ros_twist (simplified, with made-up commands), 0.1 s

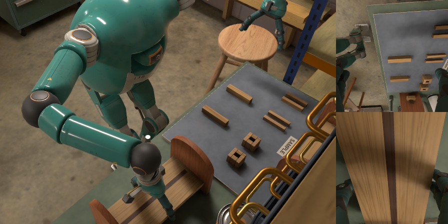R 574 -363 912, 0 9 -100, -100 1 0, 126, tips 0 -73 145, 12 71 146, -12 71 146. L 441 287 1061, 2 -31 -95, 100 -7 4, 126, tips 0 82 141, 12 -81 143, -12 -81 143. Base. Camera 881 -626 1767, -45 46 -76, 70 71 2

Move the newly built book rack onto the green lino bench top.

right_twist: {linear: {x: 0.001, y: 0.000, z: 0.073}, angular: {x: 0.00, y: 0.00, z: 0.00}}
right_gripper: {position: 0.126}
right_thumb: {thumb_x: 0.000, thumb_y: -0.034, thumb_z: -0.012}
right_index: {index_x: 0.000, index_y: 0.034, index_z: -0.011}
right_middle: {middle_x: 0.000, middle_y: 0.038, middle_z: -0.011}
left_twist: {linear: {x: 0.000, y: 0.000, z: 0.000}, angular: {x: 0.00, y: 0.00, z: 0.00}}
left_gripper: {position: 0.126}
left_thumb: {thumb_x: 0.000, thumb_y: 0.000, thumb_z: 0.000}
left_index: {index_x: 0.000, index_y: 0.000, index_z: 0.000}
left_middle: {middle_x: 0.000, middle_y: 0.000, middle_z: 0.000}
cmd_vel: {linear: {x: 0.000, y: 0.000}, angular: {z: 0.00}}
